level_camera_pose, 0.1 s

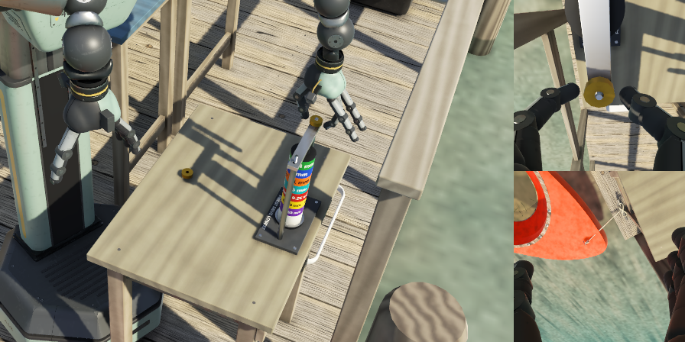R -185 901 929, 0 100 0, 72 0 69, 126, tips 0 -75 145, 23 74 147, 0 74 147, -23 74 147. L 257 1051 1268, 0 100 0, -87 0 49, 38, tips 0 29 145, 23 -103 129, 0 -27 147, -23 -102 130. Base. Camera 1334, 8 70 71, 99 -11 0
R454725482500600500572500569126t500500500i500500500m500500500r500500500 L564763567500600500413500549038t500500500i500500500m500500500r500500500 B500500500

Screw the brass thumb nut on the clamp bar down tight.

L564763567500600500414500551023t500493500m500508500
